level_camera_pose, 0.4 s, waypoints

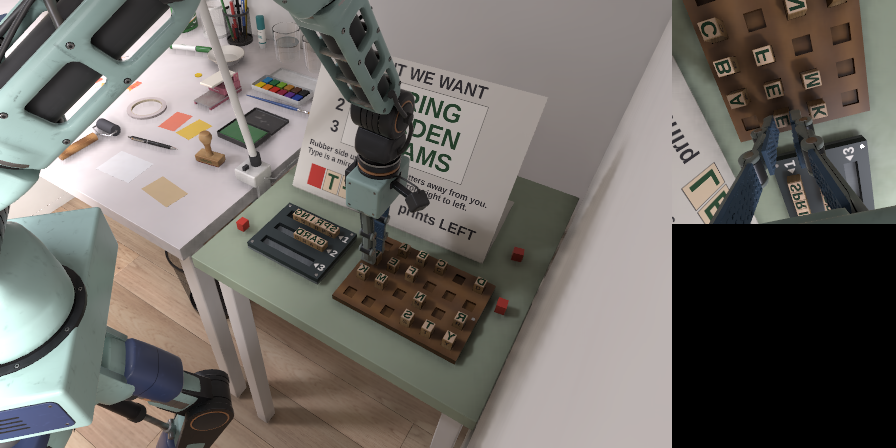R 61 632 567, 0 100 0, -55 0 -83, 17. Base. Camera 673, 0 71 70, 100 1 0
R515658392500600500445500417017 B500500500

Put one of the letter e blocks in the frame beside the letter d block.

R514651392500600500445500417000
